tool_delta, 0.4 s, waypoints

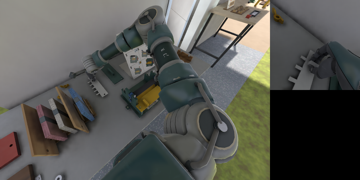R -295 522 436, 0 100 -1, -65 0 76, 7, tips 15 34 124, 23 57 126, 6 57 125, -10 40 62, -21 40 56. Base. Head -39 57. Camera 548, 0 84 55, 100 0 0

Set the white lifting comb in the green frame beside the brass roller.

R497495446500500515493t502515495i498492497m500494497r500501495l500501497 B500500500
